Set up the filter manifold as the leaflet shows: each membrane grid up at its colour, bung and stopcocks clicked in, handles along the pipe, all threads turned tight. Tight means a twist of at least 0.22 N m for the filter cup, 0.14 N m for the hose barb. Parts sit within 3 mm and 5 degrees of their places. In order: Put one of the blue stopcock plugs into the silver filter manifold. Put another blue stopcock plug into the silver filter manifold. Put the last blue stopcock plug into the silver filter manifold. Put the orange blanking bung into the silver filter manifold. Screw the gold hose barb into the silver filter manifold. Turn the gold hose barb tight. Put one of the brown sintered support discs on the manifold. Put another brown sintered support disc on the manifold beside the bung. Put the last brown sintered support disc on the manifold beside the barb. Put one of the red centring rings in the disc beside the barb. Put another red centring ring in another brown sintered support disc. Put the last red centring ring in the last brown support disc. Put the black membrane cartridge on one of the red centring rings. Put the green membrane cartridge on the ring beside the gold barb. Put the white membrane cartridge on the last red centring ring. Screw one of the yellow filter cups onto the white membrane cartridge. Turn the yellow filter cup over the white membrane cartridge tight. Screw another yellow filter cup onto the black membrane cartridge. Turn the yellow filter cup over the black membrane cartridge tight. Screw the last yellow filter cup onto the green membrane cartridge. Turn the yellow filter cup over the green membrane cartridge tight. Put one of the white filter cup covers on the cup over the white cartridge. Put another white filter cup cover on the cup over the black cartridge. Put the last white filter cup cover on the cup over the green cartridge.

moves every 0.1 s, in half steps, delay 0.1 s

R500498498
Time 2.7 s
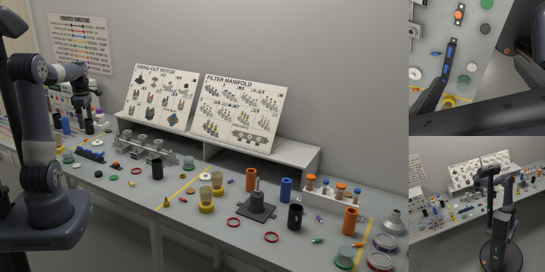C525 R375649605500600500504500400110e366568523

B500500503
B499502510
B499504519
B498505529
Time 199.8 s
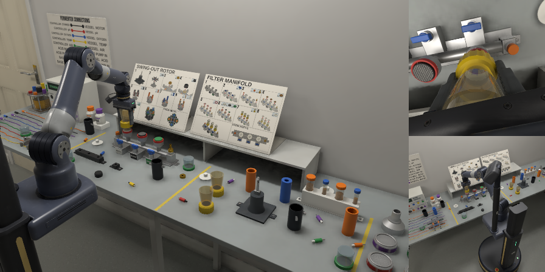C525 R404675663500600500411500546058e383577591

hold
R498506498
R498516498
R498520500
R500518498
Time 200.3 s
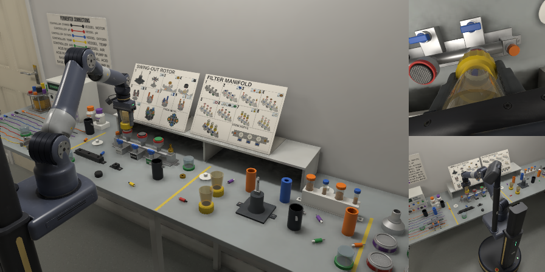C525 R404677664500600500411500546058e383577592

R500516498
R500516498
R498516498
R499516496
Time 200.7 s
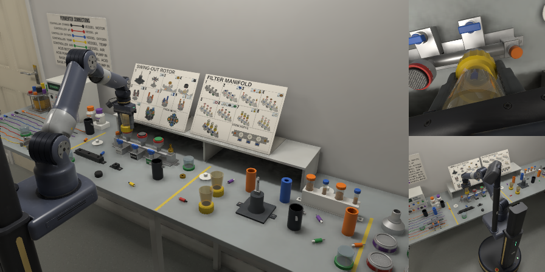C525 R404682664500600500411500546058e384579593

R501514496
R500512498
R500508498
hold
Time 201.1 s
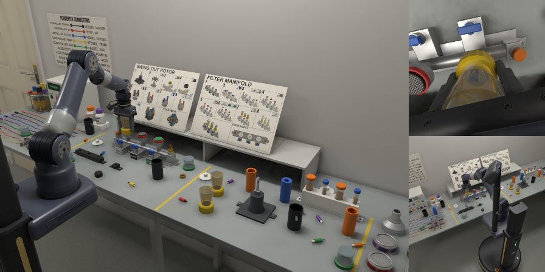C525 R404684664500600500411500546058e384580594

hold
R498502498500544500500
R498502498500588500500
R498502498500602498500
R498502498500602498500
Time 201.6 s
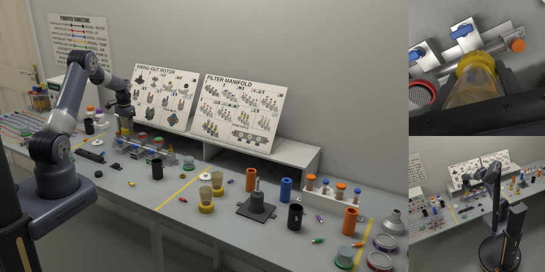C525 R404684664500600500431500572058e384580595

R498502498500604500500
R498502500500602500500
R498502500500604500500
R498502500500604500500
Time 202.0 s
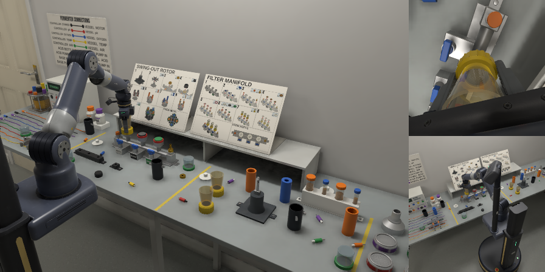C525 R404685663500600500502500600058e384580594

R498502500500606500500
R498502500500606500500
R498502502500604500500
R498500502500604500500
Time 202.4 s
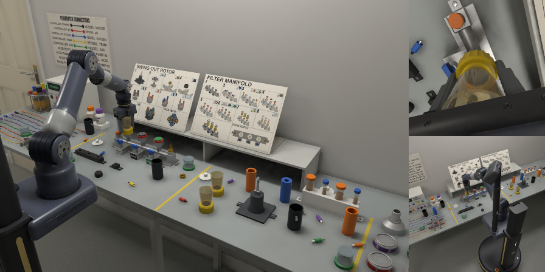C525 R404685663500600501572500569058e384580594

R498500502500604500500
R500500502500604500500
R500500502500602500500
R500500502500604500500
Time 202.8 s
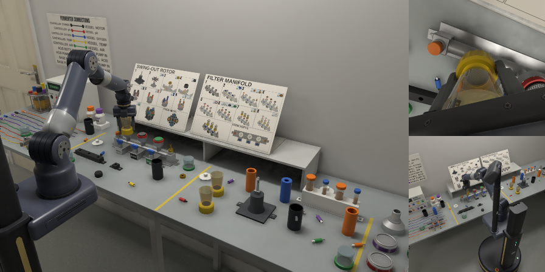C525 R404685663500600501600501499058e384580594

R500500502500604500500
R500500502500606500500
R500500502500604500500
R502500500500604500500
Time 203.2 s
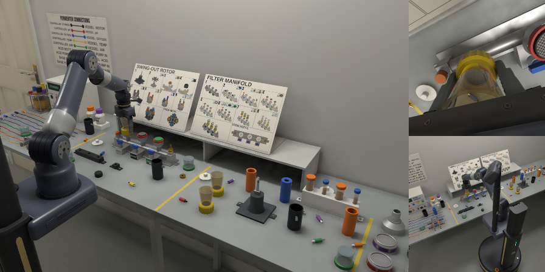C525 R403685663499600501569501428058e384580594

R502500500500602500500
R502500500500604500500
R502498500500606500500
R502498500500604500500
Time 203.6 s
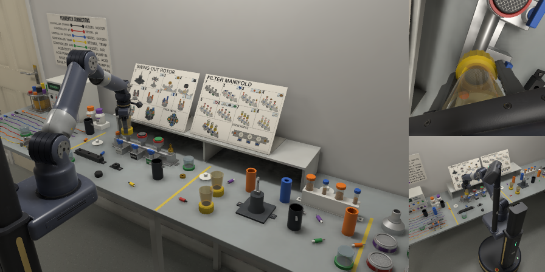C525 R403685663500600501498501400058e384580594

R502498500500602500500
R502498498500604500500
R500498498500604500500
R500498498500606500500
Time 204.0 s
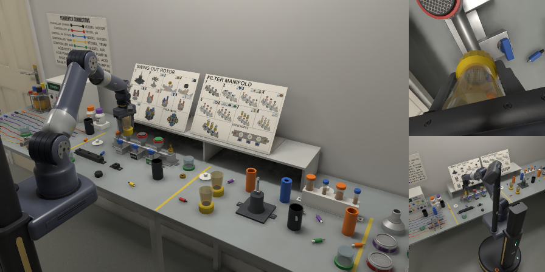C525 R403685664500600501428501430058e384580594

R500498498500602500500
R500498498500596500500
R500498498500560500500
hold
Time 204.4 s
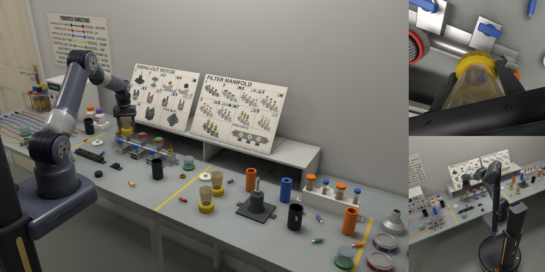C525 R404685664500600501400500500058e384580594

hold
hold
R500498498500500500511
hold
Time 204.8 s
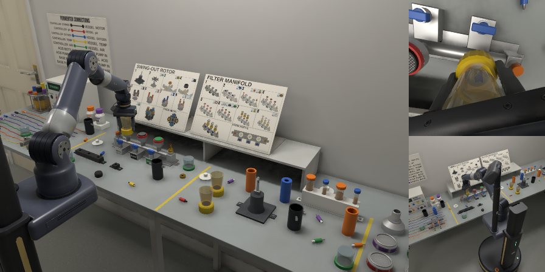C525 R404685664500600501400500509058e384580595

hold
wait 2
R499498496
R499498496500476500500
R500498498500432500500
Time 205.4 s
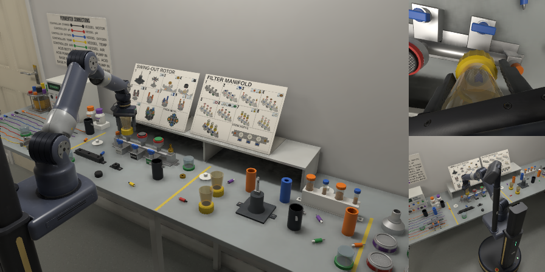C525 R403685664500600501400500509069e384580595

R500500498500402500500
R501500496500396500500
R501498496500394500500
R500496498500394502500
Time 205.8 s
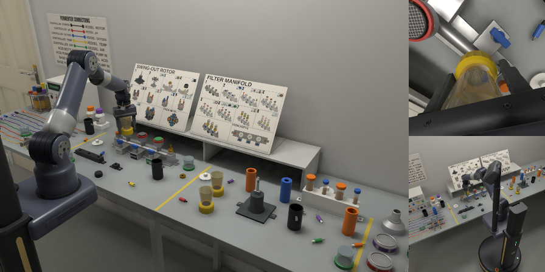C525 R403685664500600501415500448069e384580595

R500498498500392502500
R500500498500394500500
R500498498500396500500
R498498498500394500500
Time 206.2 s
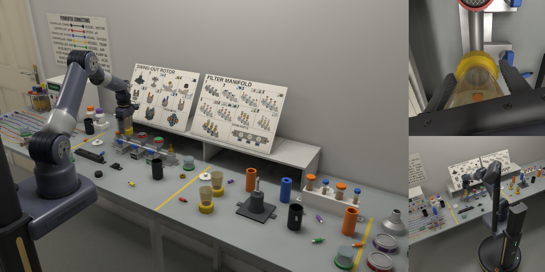C525 R404685664500600500480500402069e384580595

R501498496500392500500
R501498496500392500500
R500498498500394502500
R500498498500394502500
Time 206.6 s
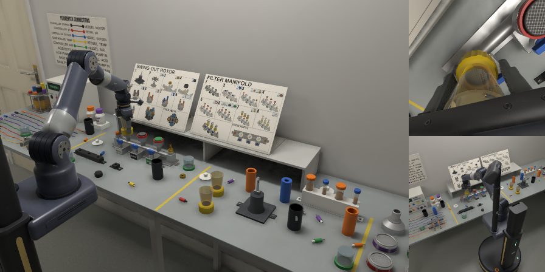C525 R403685664500600500557500418069e384580595

R500498498500396500500
R501498496500392500500
R500498498500394500500
R500498498500394500500
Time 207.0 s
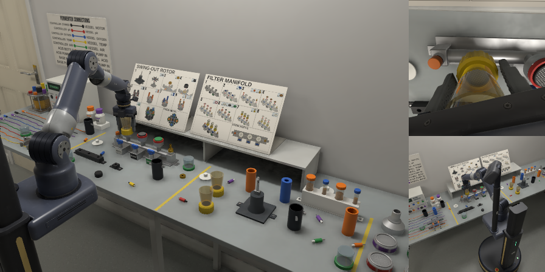C525 R403685664500600500599500485069e384581595

R498498498500416500500
R501498496500460500500
hold
R500498498
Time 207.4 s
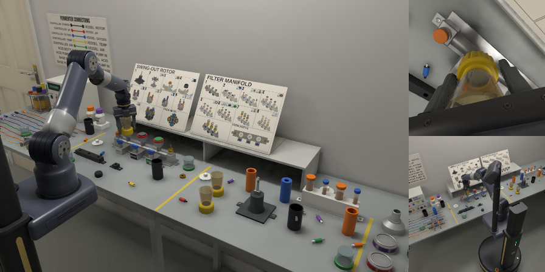C525 R403685664500600500591500542069e384580595

R500498498502502500481
hold
R500498498500500500500
hold
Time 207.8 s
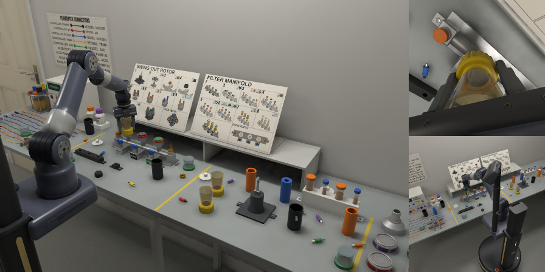C525 R404685664500600501591500542059e384580594

R498500498
hold
R500502498500524502500
R500502498500568500500
R500502498500598500500
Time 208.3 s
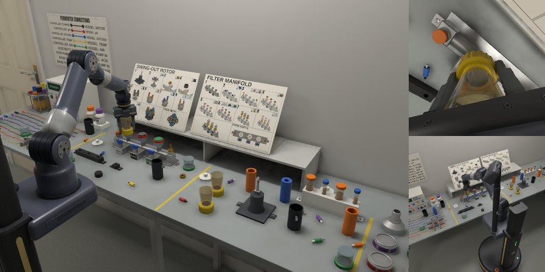C525 R404685664500600500594500535058e384580595

R498500498500606500500
R498500498500608500500
R498500498500608500500
R498500498500608500500
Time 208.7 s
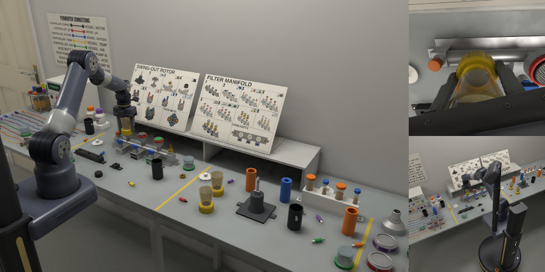C525 R404685664500600500592500460058e384581595

R498500498500608500500
R498500498500606500500
R498500498500606500500
R498500498500610500500
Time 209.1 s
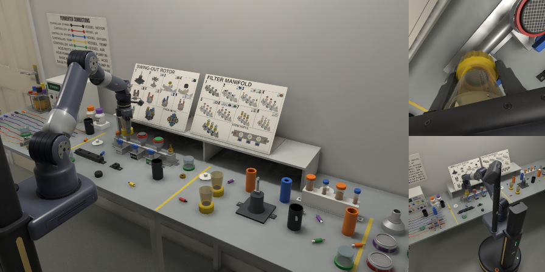C525 R404685663499600500535500406058e384581595

R498500498500610500500
R498500500500608500500
R498500500500608500500
R498498500500608500500
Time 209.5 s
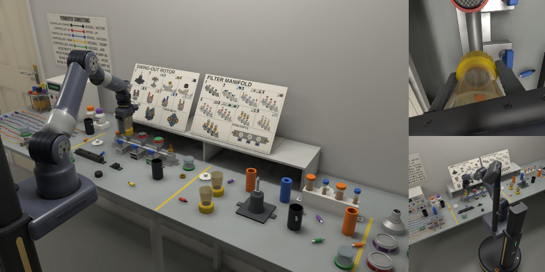C525 R404685663499600501455500411058e384580595

R498498500500610500500
R498498500500608500500
R498498500500606500500
R498498500500584500500
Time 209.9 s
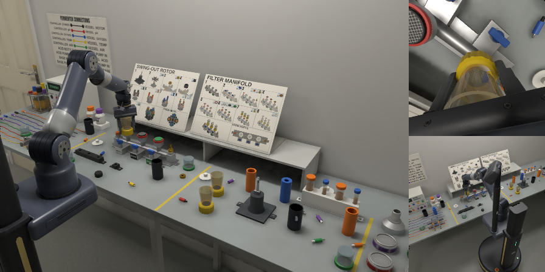C525 R404685663500600501404500471058e384580594

R500498500500540500500
hold
hold
R500498500500500500511
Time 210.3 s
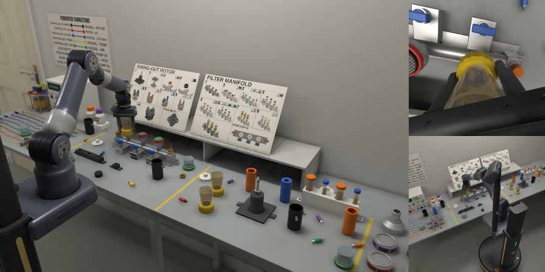C525 R404685663500600501400500509058e384580595

hold
hold
hold
hold
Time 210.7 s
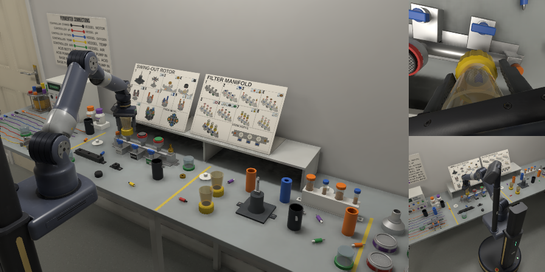C525 R403685664500600501400500509069e384581595

hold
R500498498500494500500
R500498498500456500500
R498498498500414500500
R499498496500396500500
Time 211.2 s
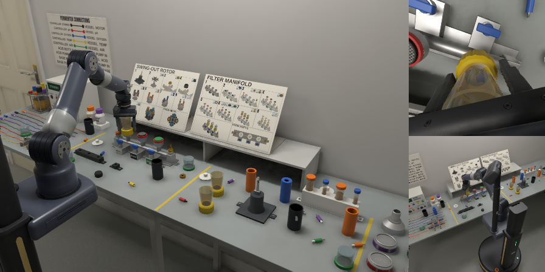C525 R404685664500600500401500486069e384581595

R501498496500394500500
R500498498500394500500
R500498498500392500500
R500498498500392500500
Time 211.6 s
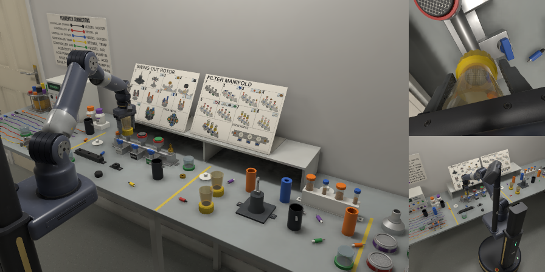C525 R403685664500600500442500419069e384581595

R500498498500394502500
R500498498500396502500
R501500496502394500500
R501500496502392500500
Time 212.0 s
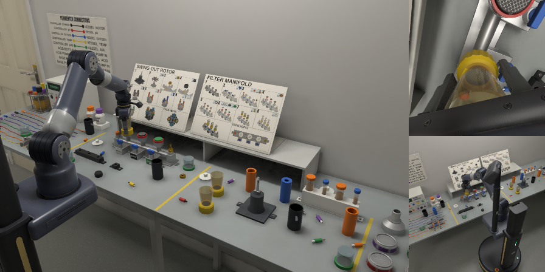C525 R403685664500600500519500402069e384581595

R500498498500392500500
R500498498500394500500
R500498498500392500500
R501498496500394500500
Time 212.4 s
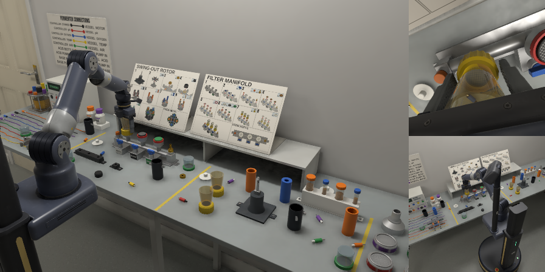C525 R403686664500600501585501447069e384581595

R501498496500394500500
R500498498500394500500
R500498498500402500500
R498498498500440500500
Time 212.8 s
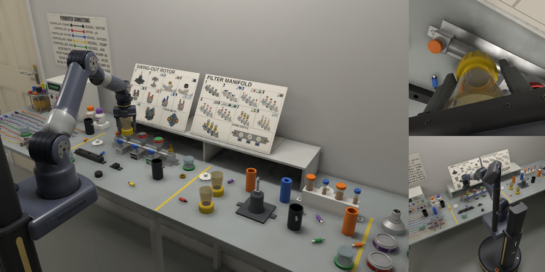C525 R404686664500600500597500525069e384581595

R500498498500480500500
R500498498
R500498498500502500481
hold
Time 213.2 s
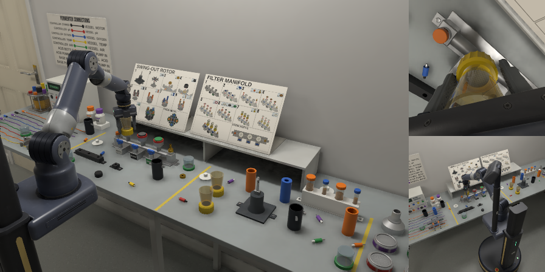C525 R403685664500600500591500542069e384581595

R501498496500500500500
hold
hold
R501500496
R501500496500508500500
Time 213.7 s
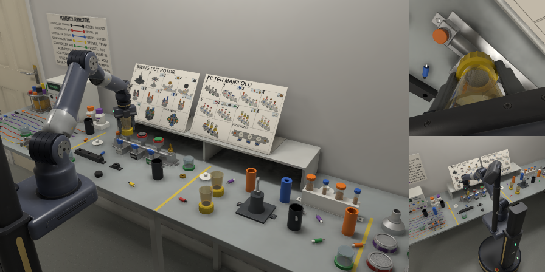C525 R403685664500600500591500541058e384581595

R501500496500544500500
R501500496500584500500
R499500496500602500500
R499500496500604500500
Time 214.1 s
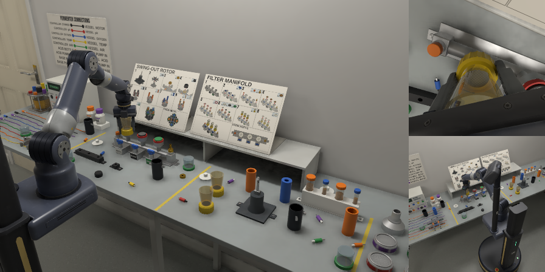C525 R404685664500600500600500499058e384581595

R499500496500606500500
R499500496500606500500
R499500496500606500500
R498500498500604500500
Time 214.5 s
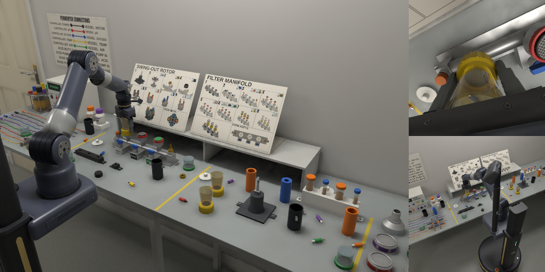C525 R404686664499600501568501427058e384581595

R497500497500606500500
R497500497500608500500
R497500497500604500500
R496498499500604500500
